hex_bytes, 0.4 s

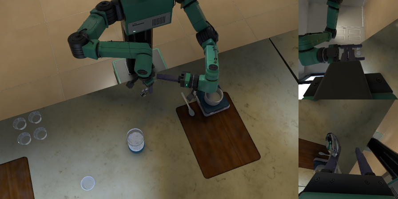R -12 1182 612, 6 99 9, -57 -4 82, 48. L 44 1122 633, -98 8 21, 10 99 11, 3. Camera 1363, 0 91 42, 100 0 0

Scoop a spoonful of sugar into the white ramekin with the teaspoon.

7D580C7DC7D17227EE66C800800800800800800FFF
